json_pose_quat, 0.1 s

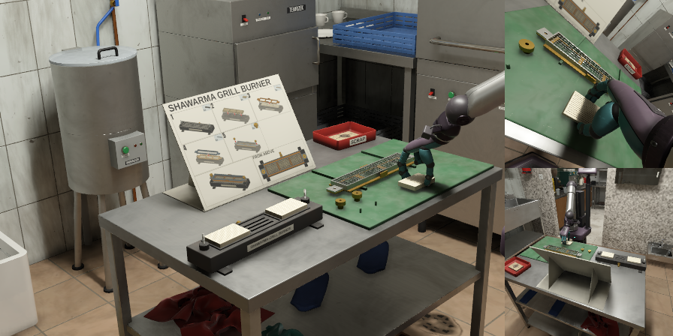R 406 165 34, 0 0 -100, 100 8 0, 51, tips 15 13 124, 23 80 125, 6 80 125, -10 41 57, -22 42 51. Base. Camera -733 1537 751, 75 -55 -36, -60 -80 -5
{"arm": {"position": [0.406, 0.165, 0.034], "rotation": [0.001, -0.677, -0.736, 0.001], "gripper": 0.051, "thumb": [0.015, 0.013, 0.124], "index": [0.023, 0.080, 0.125], "middle": [0.006, 0.080, 0.125], "ring": [-0.010, 0.041, 0.057], "little": [-0.022, 0.042, 0.051]}, "base": [0.000, 0.000, 0.000]}

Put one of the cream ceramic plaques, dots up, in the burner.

{"arm": {"position": [0.422, 0.168, 0.081], "rotation": [0.001, -0.677, -0.736, 0.000], "gripper": 0.036, "thumb": [0.015, 0.028, 0.122], "index": [0.023, 0.072, 0.124], "middle": [0.006, 0.072, 0.124], "ring": [-0.010, 0.042, 0.056], "little": [-0.021, 0.041, 0.052]}}
